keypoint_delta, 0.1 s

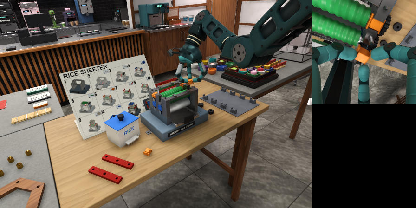R 127 320 760, 3 100 1, 89 -3 45, 26, tips 0 -22 137, 18 11 137, -18 10 137. Base. Camera 1311, -3 48 87, 100 7 0

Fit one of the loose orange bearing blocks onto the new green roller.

R503507506514499503485500496t500507496i490494493m510494493 B500500500
